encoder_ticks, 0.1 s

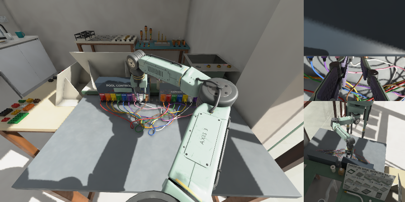R joints 37 107 -88 89 99 -86 52, 815 83 88, 19 0 -98, -1 -100 0, 27. Torso joints 595. Base. Camera 241 2 516, 77 2 -63, 2 -100 0
2472,3269,1050,3056,3170,1073,2645,27,595,0,0,2048

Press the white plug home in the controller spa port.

2462,3254,1038,3061,3154,1083,2658,27,595,0,0,2048
